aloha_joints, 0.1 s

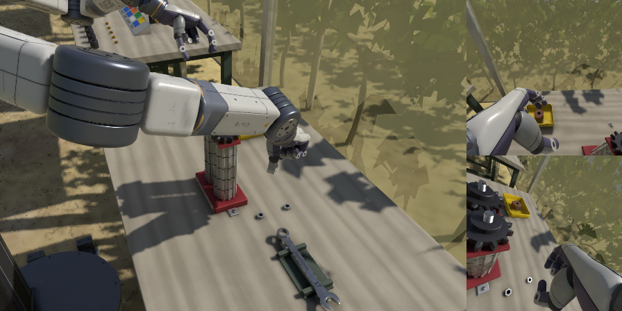R joints 87 54 -113 76 116 -31 -32, 633 -319 151, 0 1 -100, 78 63 0, 14, tips 17 26 106, 18 66 107, 6 44 73, -10 40 65, -21 39 59. L joints 54 34 -57 115 32 -75 93, 575 40 292, 15 -55 -82, -96 -26 0, 69, tips 15 -5 124, 24 -89 126, 6 -89 125, -10 -40 66, -21 -39 59. Torso joints 759. Base. Camera 274 -877 677, 32 73 -61, 92 -40 1
[0.935, 0.601, -0.987, 2.012, 0.563, -1.307, 1.623, 0.71, 0.015, -0.005, 0.124, 0.024, -0.089, 0.126, 0.006, -0.089, 0.125, -0.010, -0.040, 0.066, -0.021, -0.039, 0.059, 1.522, 0.936, -1.979, 1.331, 2.027, -0.536, -0.563, 0.14, 0.017, 0.026, 0.106, 0.018, 0.066, 0.107, 0.006, 0.044, 0.073, -0.010, 0.040, 0.065, -0.021, 0.039, 0.059, 0.759, 0.000, 0.000, 0.000]

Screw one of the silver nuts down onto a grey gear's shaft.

[0.936, 0.601, -0.987, 2.013, 0.565, -1.307, 1.623, 0.71, 0.015, -0.005, 0.124, 0.024, -0.089, 0.125, 0.006, -0.089, 0.125, -0.010, -0.040, 0.066, -0.021, -0.039, 0.058, 1.385, 0.863, -1.876, 1.166, 2.125, -0.561, -0.762, 0.16, 0.017, 0.025, 0.107, 0.016, 0.068, 0.107, 0.006, 0.044, 0.074, -0.010, 0.040, 0.066, -0.021, 0.039, 0.059, 0.759, 0.000, 0.000, 0.000]
